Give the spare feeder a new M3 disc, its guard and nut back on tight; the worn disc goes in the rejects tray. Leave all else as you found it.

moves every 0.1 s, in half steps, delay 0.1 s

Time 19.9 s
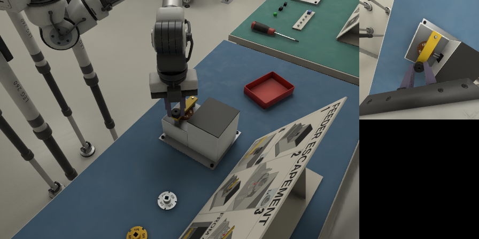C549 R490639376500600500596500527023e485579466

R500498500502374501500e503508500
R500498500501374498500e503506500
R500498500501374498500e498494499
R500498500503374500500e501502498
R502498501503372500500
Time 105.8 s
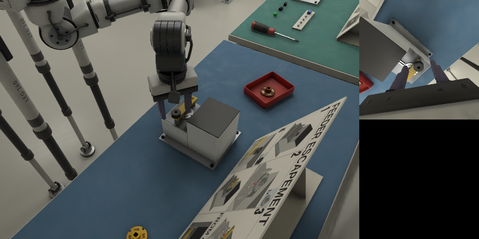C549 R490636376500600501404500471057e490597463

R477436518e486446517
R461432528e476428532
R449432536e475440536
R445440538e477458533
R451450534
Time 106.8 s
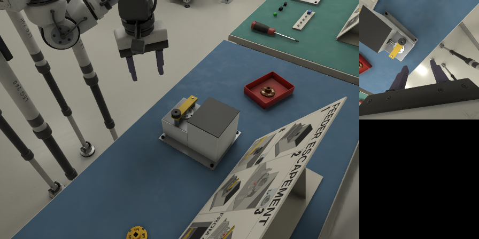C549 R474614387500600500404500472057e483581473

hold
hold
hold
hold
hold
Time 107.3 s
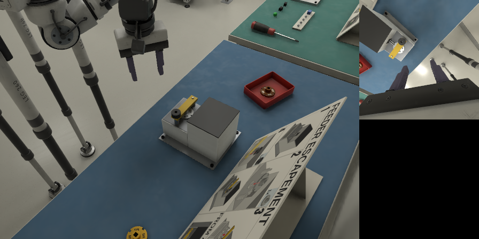C549 R474614387500600500404500472057e483581473

hold
hold
hold
hold
hold
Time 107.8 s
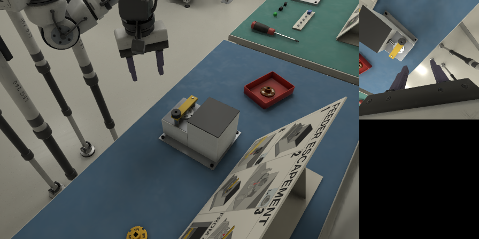C549 R474614387500600500404500472057e483581473

done
